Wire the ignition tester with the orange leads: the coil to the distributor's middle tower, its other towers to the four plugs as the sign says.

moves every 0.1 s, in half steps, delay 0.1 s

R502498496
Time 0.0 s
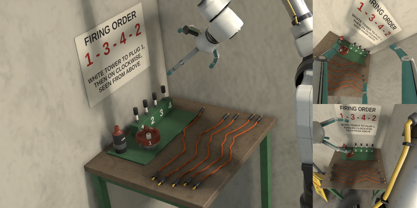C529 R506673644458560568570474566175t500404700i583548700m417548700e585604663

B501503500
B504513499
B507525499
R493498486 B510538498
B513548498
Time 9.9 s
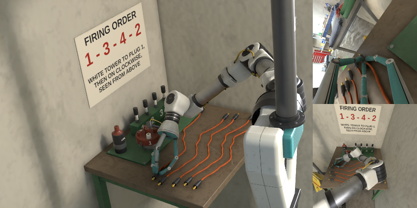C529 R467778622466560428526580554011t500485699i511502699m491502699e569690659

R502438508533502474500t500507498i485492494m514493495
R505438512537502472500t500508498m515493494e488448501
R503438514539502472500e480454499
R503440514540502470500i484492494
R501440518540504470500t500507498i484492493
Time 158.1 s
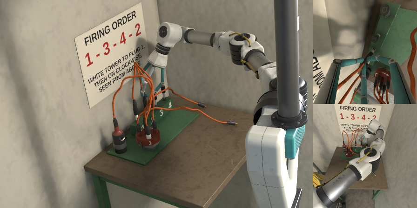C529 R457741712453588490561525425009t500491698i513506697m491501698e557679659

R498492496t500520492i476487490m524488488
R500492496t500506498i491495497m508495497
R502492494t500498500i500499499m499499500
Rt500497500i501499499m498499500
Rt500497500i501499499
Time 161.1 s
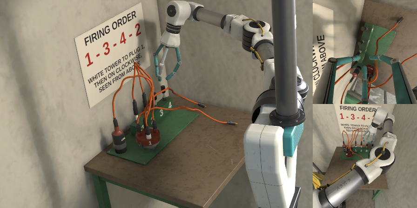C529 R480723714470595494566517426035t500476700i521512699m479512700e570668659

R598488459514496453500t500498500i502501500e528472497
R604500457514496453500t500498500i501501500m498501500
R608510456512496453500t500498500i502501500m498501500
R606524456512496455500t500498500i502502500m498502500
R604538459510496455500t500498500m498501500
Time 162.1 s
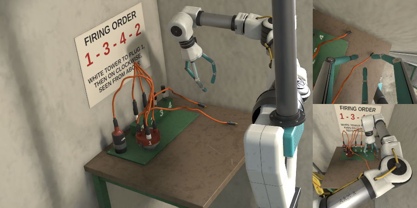C529 R525733699530595511571486431049t500469700i527516700m474516700e587667658

R557598475505498478500
R543594480503498484500
R531586486503498488500e496516500
R519574489e490510503
R512560493500500496500
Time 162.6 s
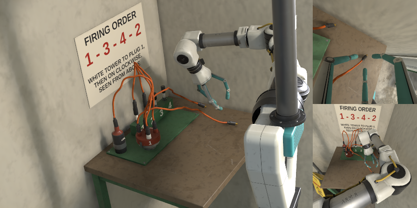C529 R537754695544588515569477431053t500467700i528516700m472517700e589673659

R506542494500500498500
R504526496
R502512496
hold
hold
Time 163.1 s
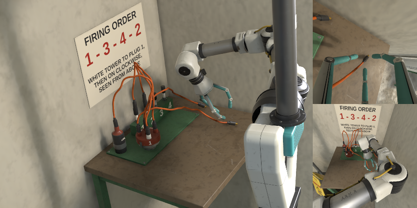C529 R539763695546587515569475432053t500467700i528516700m472517700e587674659

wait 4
R500498498
hold
hold
hold
R506504494t500501500i499500500m501499500e506514500
R512514491t500503500i497499500m503498500
R519530487500498500500t500505500i496497500m505497500
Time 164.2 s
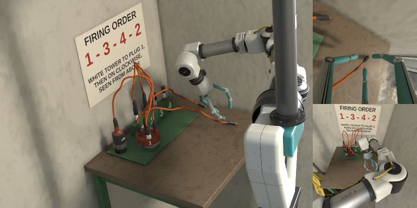C529 R538764695546587515569476432052t500467700i528516700m472517700e588674659

R525542485500496500500t500505500i496497500m505497500
R523548485t500505500i496497500m505497500
R517546489t500502499i498499499m502498499
R508536494t500506498i493496498m508495497
R504524496t500502500i498499500m501500500
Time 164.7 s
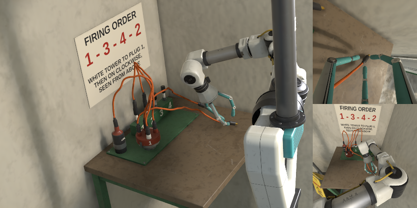C529 R543772693546587516570475433038t500474699i523513699m479512700e590678659

Rt500502500i497498500m504498500
Rt500506499i493496498m507496498
Rt500499501i501501501m498501501
Rt500500501i500500501m500500501
Rt500502501i499500502m500500502
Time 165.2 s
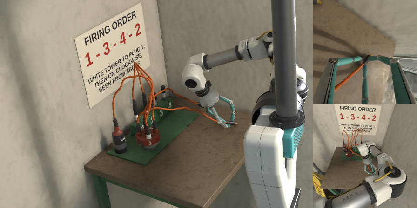C529 R543776692546587516570475433023t500480698i516509698m486508698e590678659

hold
Rt500505500i496498500m504497500
Rt500504500i495497500m504497500
Rt500504500m504497500
Rt500505500i499500500m505498500
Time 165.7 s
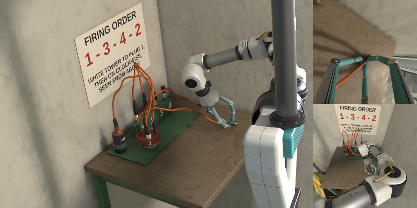C529 R543776692546587516570475433019t500484699i514508700m487507700e590678659

Rt500504500m501500499
Rt500505500m500501499
Rt500502499i493496498m506497498
Rt500505498i487492496m513492496
Rt500506497i486491495m514491495
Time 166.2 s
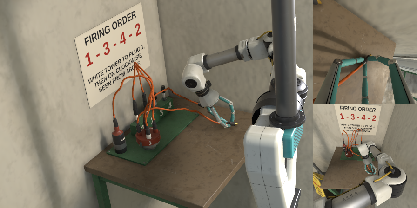C529 R543775692546587516570475433014t500489700i514509700m488507700e590678659

Ri487493495m512493495
Rt500508497m513494495
Rm512494496
Rm513494495
hold
